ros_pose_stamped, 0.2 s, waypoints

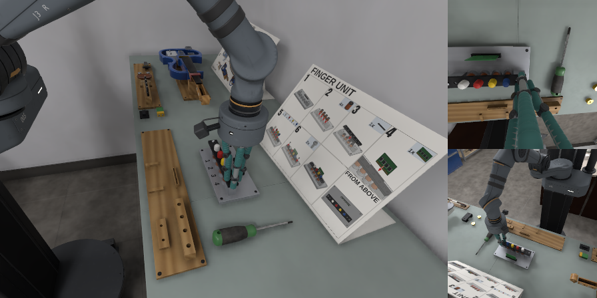R 588 -167 65, -1 0 -100, 69 -73 0, 19. Base. Camera 405 -547 493, 29 73 -62, 95 -30 8
pose: {position: {x: 0.5878, y: -0.1666, z: 0.0651}, orientation: {x: 0.929, y: 0.369, z: -0.003, w: 0.000}}
gripper: {position: 0.0188}
base: {forward: 0.0000, left: 0.0000, turn_left: 0.000}

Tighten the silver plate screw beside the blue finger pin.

pose: {position: {x: 0.5880, y: -0.1665, z: 0.0651}, orientation: {x: 0.805, y: 0.594, z: -0.003, w: -0.003}}
base: {forward: 0.0000, left: 0.0001, turn_left: 0.000}
